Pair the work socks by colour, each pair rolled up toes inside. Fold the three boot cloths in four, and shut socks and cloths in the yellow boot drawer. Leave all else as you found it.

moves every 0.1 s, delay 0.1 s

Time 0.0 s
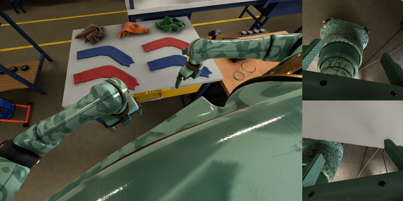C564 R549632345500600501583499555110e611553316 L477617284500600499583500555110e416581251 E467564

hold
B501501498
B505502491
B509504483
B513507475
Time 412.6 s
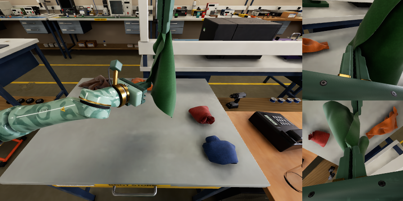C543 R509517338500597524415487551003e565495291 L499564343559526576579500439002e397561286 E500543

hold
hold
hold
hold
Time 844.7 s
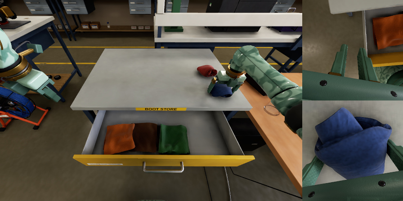C549 R597612365500600507600500491110e604562289 L415576319499599517594506467020e370545258 E500549

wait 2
R500500500500501500497
hold
R500499499500500500497
R500499499500500500497
R500500499500500500497
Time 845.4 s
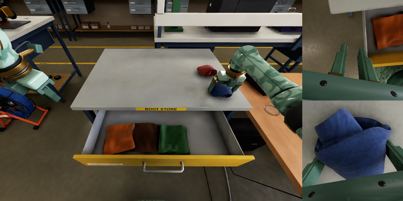C549 R597612365500600507599500490105e604561289 L415576319499599517594506467020e370545258 E500549

R500500500500500500497
R500499500500500500497
R500499500500500500497
R500499499500500500497
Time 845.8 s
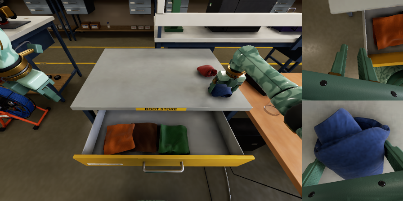C549 R597612365500600507599500490098e603561289 L415576319499599517594506467020e370545258 E500549

R500499499500500500497
R500500499500500500497
R500500500500500500497
R500499500500500500497
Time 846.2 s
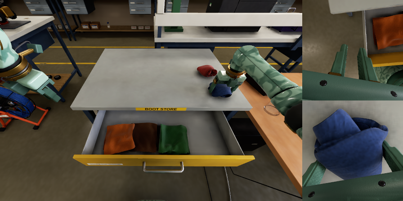C549 R597612365500600507599500490094e603561289 L415576319499599517594506467020e370545258 E500549

R500499500501500500497
R500499499501500500497
R500500499500500500497
R500499500500500500497
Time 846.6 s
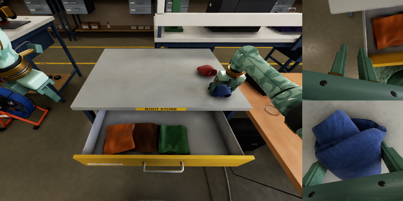C549 R597612365500600507599500490088e604562289 L415576319499599517594506467020e370545258 E500549

R500499500500500500497
R500499499500500500497
R500500499500500500497
R500500499500500500497
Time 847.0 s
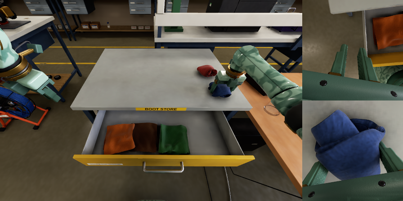C549 R597612365500600507599500490080e604562289 L415576319499599517594506467020e370545258 E500549

R500499500500500500497
R500499500500500500497
R500499500500500500497
R500500499500500500497
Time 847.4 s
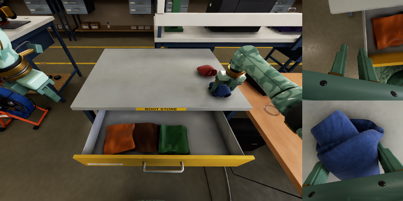C549 R597612365500600507599500490074e604562289 L415576319499599517594506467020e370545258 E500549

R500500499500500500497
R500500499500500500497
R500499500500500500497
R500499500500500500497
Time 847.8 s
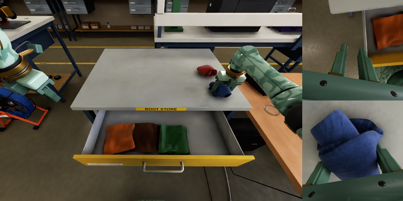C549 R597612365500600507599500490069e604562289 L415576319499599517594506467020e370545258 E500549

R500499500500500500497
R500500499500500500497
R500500499500500500497
R500500499500500500497
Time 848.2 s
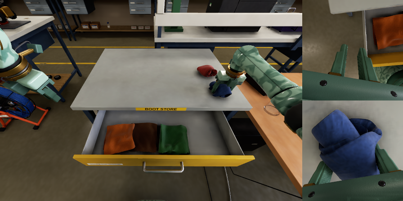C549 R597612365500600507599500490065e603561289 L415576319499599517594506467020e370545258 E500549

R500499500500500500497
R500499500500500500497
R500499500500500500497
R500500499500500500497
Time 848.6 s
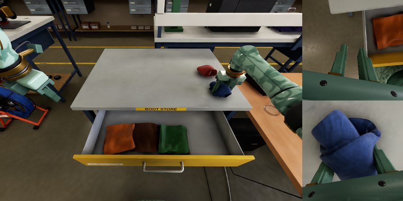C549 R597612365500600507599500490057e603561289 L415576319499599517594506467020e370545258 E500549

R500500499500500500497
R500500499500500500497
R500499500500500500497
R500500500500500500497
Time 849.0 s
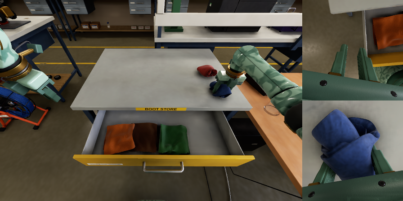C549 R597612365500600507599500490054e603562289 L415576319499599517594506467020e370545258 E500549

R500500500500500500497
R500500499500500500497
R500499499500500500497
R500500499500500500497
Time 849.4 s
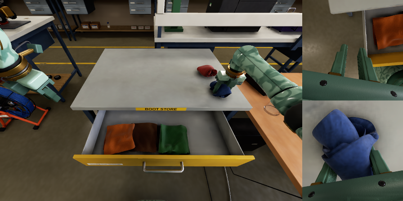C549 R597612365501600507599500490048e603561289 L415576319499599517594506467020e370545258 E500549

hold
R500500500500500500497
hold
hold
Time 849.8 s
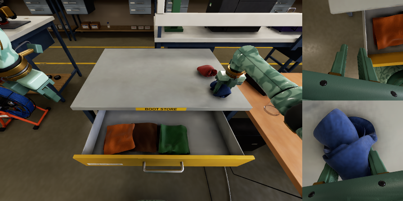C549 R597612365501600507599500490043e603562290 L415576319499599517594506467020e370545258 E500549

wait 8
R500499499501500500490
hold
R500500500500500500495
R500500500
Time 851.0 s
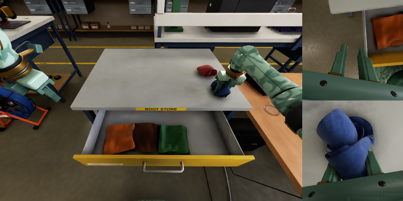C549 R597612365501600507599500490034e604562289 L415576319499599517594506467020e370545258 E500549

hold
hold
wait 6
R500496499
R500492498
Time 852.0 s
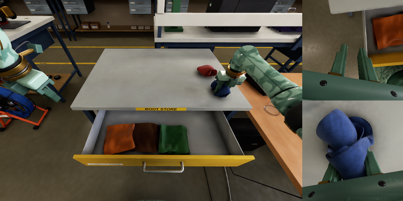C549 R597612365501600507599500490032e604561289 L415576319499599517594506467020e370545258 E500549

R500488498
R499485497
R499484497500499501500
R499484497
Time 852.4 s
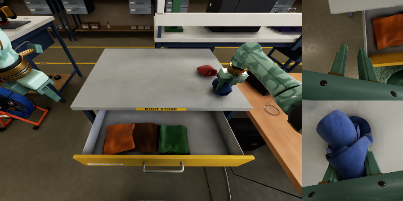C549 R596607364501600507599500490032e605560289 L415576319499599517594506467020e370545258 E500549

R499483498
R499486498
hold
hold
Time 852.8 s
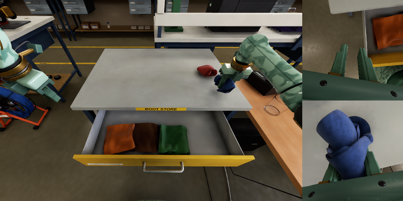C549 R596601363500600507600501491032e606557289 L415576319499599517594506467020e370545258 E500549

hold
R500499500500500500490
R500499499500500500490
R500499499500500500492
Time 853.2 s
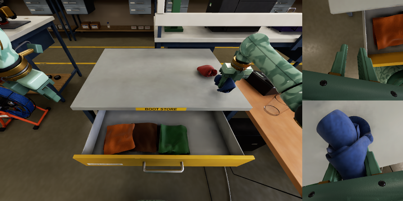C549 R596601364500600507600501491025e606557289 L415576319499599517594506467020e370545258 E500549

hold
hold
hold
hold
R499495495
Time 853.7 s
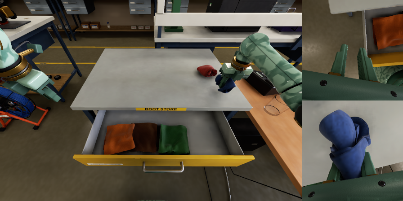C549 R596601363500600507600501491022e606557289 L415576319499599517594506467020e370545258 E500549

R498489489500499500500
R497485482499498500500
R495483477499498500500
R494486474498498500500
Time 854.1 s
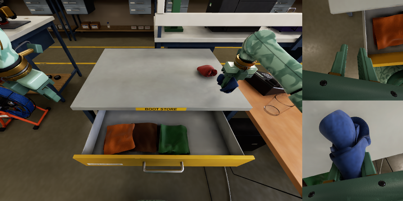C549 R595596358500600507600500492022e610557286 L415576319499599517594506467020e370545258 E500549

R494492472498498500500
R494497470498498501500
R494500469497498501500
R493501469
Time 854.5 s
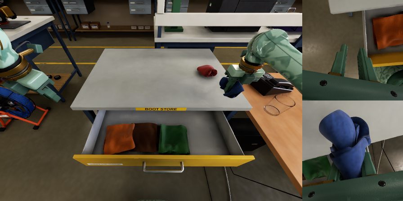C549 R592593344500600505600500495022e620555277 L415576319499599517594506467020e370545258 E500549

R493501469498499500500
R493502469498498500500
R493502469498498501500
R493502469497498501500
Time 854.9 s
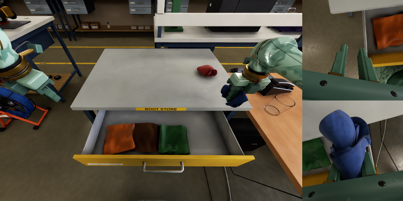C549 R589593333501600504600499497022e625554271 L415576319499599517594506467020e370545258 E500549

R493503470
R493505471498499500500
R493506471498498500500
R493511473
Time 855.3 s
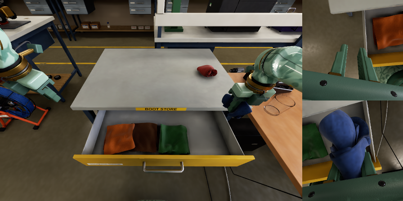C549 R586595319501600501600499499022e631552263 L415576319499599517594506467020e370545258 E500549

R494518476499499499500
R495522480500499498500
R496524483500499498500e501511491
R496525485
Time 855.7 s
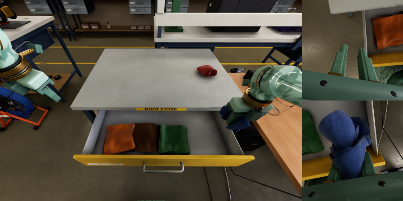C549 R584605310503600501600497500022e632555258 L415576319499599517594506467020e370545258 E500549

R496526487500499499500
R495526490500499498500
R495527491500500498500
R496528493500500497500
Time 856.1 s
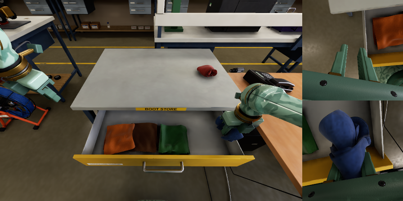C549 R582617305506600500600494501022e632560256 L415576319499599517594506467020e370545258 E500549

R497529494500499496500
R497528496500499495500
R497529496500500495500
R495528496501500495500
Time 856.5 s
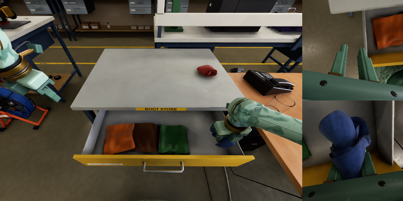C549 R581630303512599500599488501022e629567257 L415576319499599517594506467020e370545258 E500549

R493527497501500494500
R489525497501500494500
R485522498500500494500
R486515498500499495500
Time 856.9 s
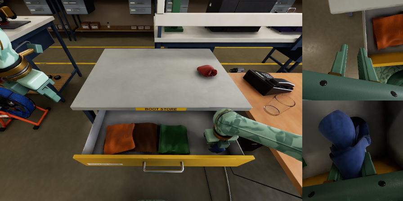C549 R576641302521598500598479501022e622575260 L415576319499599517594506467020e370545258 E500549

R489509499500499496500
R494504499
hold
hold
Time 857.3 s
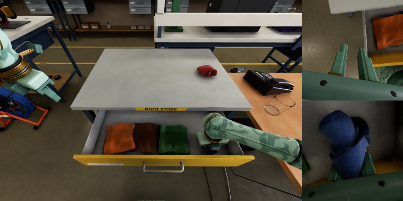C549 R573644302524597500597476501022e619578262 L415576319499599517594506467020e370545258 E500549

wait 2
R500499500500500500533
hold
R500499499
R500498499
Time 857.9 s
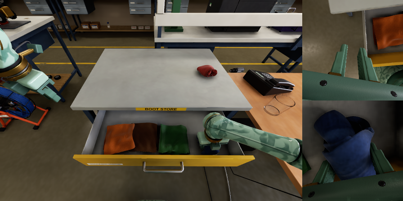C549 R573643302524597500597476501055e619578262 L415576319499599517594506467020e370545258 E500549

hold
R500499500500501500500
hold
hold
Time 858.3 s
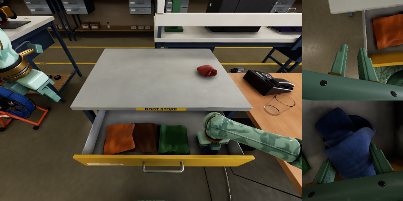C549 R573643302524597500597476500055e619578262 L415576319499599517594506467020e370545258 E500549

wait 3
R500499499500500500535
hold
R500498499
R499498499500499499500
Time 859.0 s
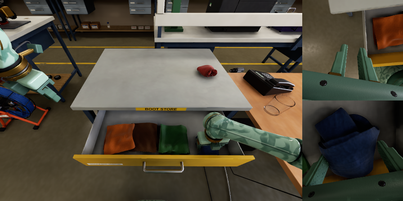C549 R573643302524597500597476500090e620577262 L415576319499599517594506467020e370545258 E500549

hold
R500499500
hold
R500499500
hold
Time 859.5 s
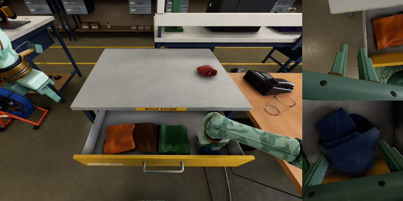C549 R573642302525597500597475501090e619577263 L415576319499599517594506467020e370545258 E500549

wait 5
R498495500501500501520
R497489500
R496483500
R495480500
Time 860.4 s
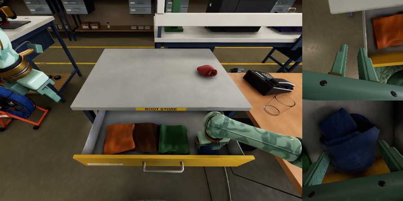C549 R572640302524597501597476501090e620577263 L415576319499599517594506467020e370545258 E500549

R494478499499501502500
R495477499499501504500
R496478500500500505500
R496479500500500506500
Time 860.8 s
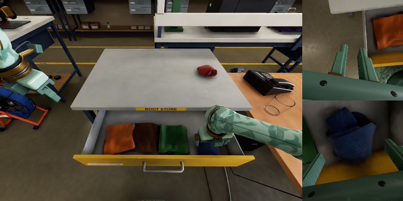C549 R570630302520598501598480500110e622571265 L415576319499599517594506467020e370545258 E500549

R496483499500500505500
R498488500500500503500
R499493500
hold
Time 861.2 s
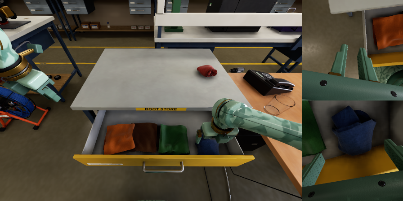C549 R568623302514599501599486501110e623569265 L415576319499599517594506467020e370545258 E500549

hold
hold
R500494500500500501500 L502502499500504500540
R501487501501500502500 L505505499499508501540
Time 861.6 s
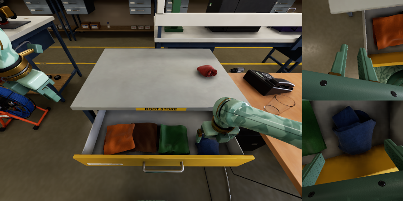C549 R568622302513599501599487501110e624568265 L415576319500599517594506465034e370545258 E500549

R501481503 L508508498498512502540
R501477505502500502500 L510511498498515502540
R502476506502500503500 L511512498498515502536
R503476507501500503500 L511511498498515502500
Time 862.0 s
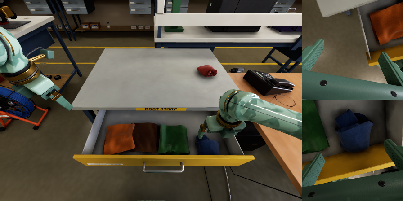C549 R569613304510599504600490500110e626562265 L419581318500599514584507447110e372548260 E500549

R504477508501500502500 L512512498498516502500
R504479509502500502500e503493500 L512513498498516502500
R504480510502500503500 L511513498498516502500
R505481510502500502500 L512513499498516502500
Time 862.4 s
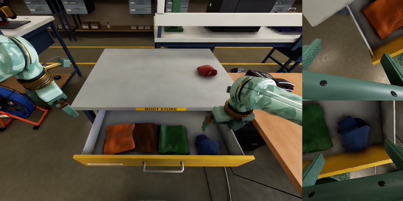C549 R570604307507600506600493500110e627559266 L424586317500599511571508430110e373551263 E500549

R505482511503500502500 L512513499498516502500
R505484513505500502500 L512513499498516502500
R507484515506499501500 L513514499498516501500
R508484516508499501500 L513515499497516501500
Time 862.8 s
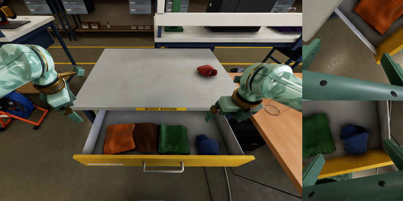C549 R573596314503599512600496501110e629555265 L430593317500600507549506413110e377557267 E500549

R508485518509500501500 L513515499498515501500e511516507
R509486520508500501500 L514515499498515501500
R510487522508500501500 L514515499498516501500
R511487523509500501500 L514516499498516500500
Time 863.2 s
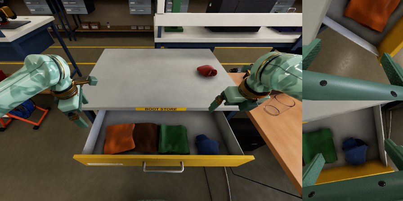C549 R576590321502597523600498501110e629554264 L435599317500600504530504405110e381562270 E500549

R512488524509500501500 L514516499498516500500
R512489524508500501500 L513515499498515501500
R510492520507500501500 L511513499498512501500
R507494514505500501500 L508509499499508500500
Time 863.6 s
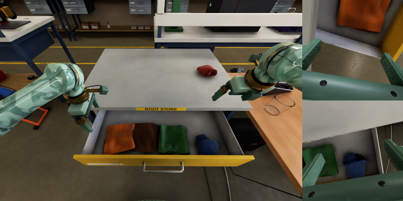C549 R581586332500594534600500500110e630555263 L441606317500600500506500400110e386568272 E500549

R503497506 L504504499500504500500
hold
hold
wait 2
L503499500501496501460
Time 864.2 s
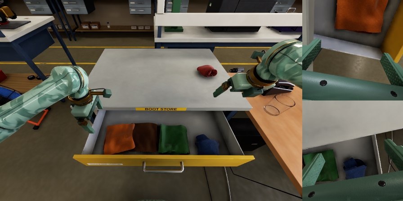C549 R583585334500593537600500500110e630555263 L442608317500600500501500400110e388570273 E500549

L506500500501492503460
L510500499502489504460
L512500499503486505460
L513500499503484505464
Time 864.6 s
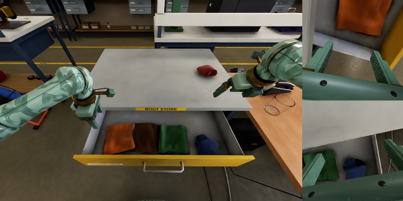C549 R583585334500593537600500500110e630555263 L445608317496600501511502401070e389569276 E500549

L513500499502484505500e512495515
L513501499502484505500
L513502499503484505500
L513501499503484505500
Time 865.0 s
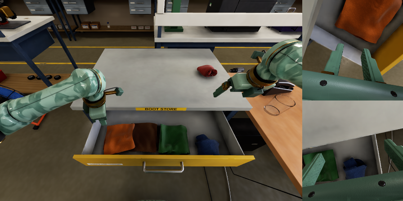C549 R583585334500593537600500500110e630555263 L451608316486599503537508408034e395565284 E500549

L513501499502485505500
L513502499502485505500
L513503498503484505500
L513503498503484505500
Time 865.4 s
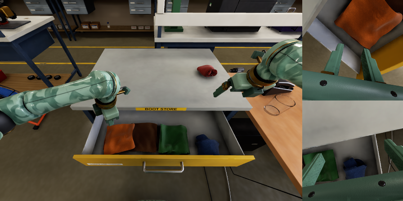C549 R583585334500593537600500500110e630555263 L456609316478598503555515418034e401561289 E500549

L513502498502484505500
L513503499503485505500e520493512
L513504499504485505500e520495511
L513506498506485506500e521494510
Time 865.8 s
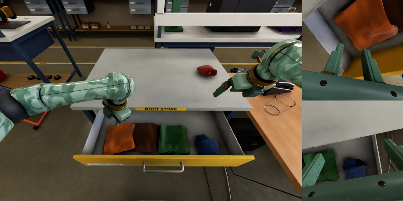C549 R583585334500593537600500500110e630555263 L462611316470595501571523434034e409557295 E500549

Re499503500 L513508499507486506500
L513510499507486506500
L512514499507486506500
L513516499507487506500
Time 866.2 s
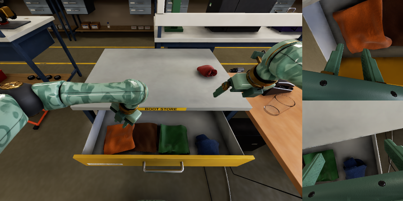C549 R583585334500593537600500500110e629556263 L468615315459591502582538456034e422554300 E500549

L513517499507487505500
L513519499507486505500
L513521498507486506500
L513522498507486506500e529512499
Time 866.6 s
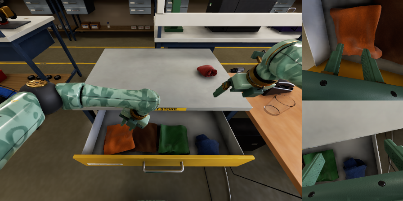C549 R583585334500593537600500500110e629556263 L473622315452587502585547476034e431556302 E500549

L513521498507487505500e527514497
L510518498506490504500
L507512499504493503500
L503506499
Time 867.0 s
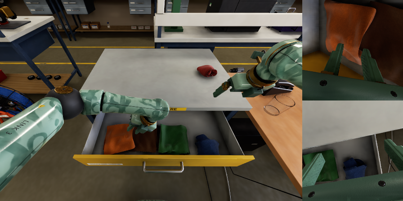C549 R583585334500593537600500500110e629556263 L478632315444583500583556497034e443561301 E500549

L501501499501499500500
hold
L500499500
L500500500
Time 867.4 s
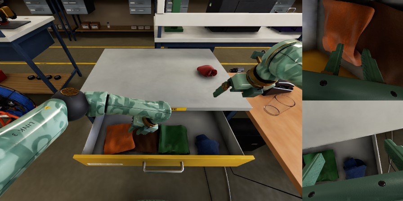C549 R583585334500593537600500500110e629556263 L479633315442582500582558501034e445561301 E500549

L498503499
L495506499
L492508499
L490510498
